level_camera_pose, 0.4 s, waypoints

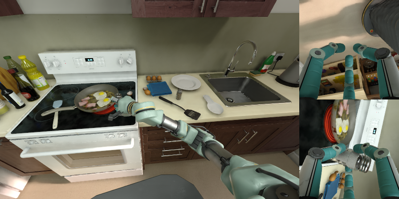R -172 405 452, -67 38 64, 11 -80 59, 34, tips 0 -16 147, 14 10 146, -36 19 149. L -438 362 78, 0 100 0, 96 0 27, 20, tips 0 18 147, 15 -9 147, -15 -9 147. Base. Head -15 40. Camera 648, 0 64 76, 100 0 0
R457601363433538564511420559034t500500500i500500500m500500500 L390591269500600500596500527020t500500500i500500500m500500500 B500500500 E500500

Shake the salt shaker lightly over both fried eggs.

R457601363433538564511420559019t500503500i492502497m516492496 L391590269500600500596500527019t500500499 B508504499
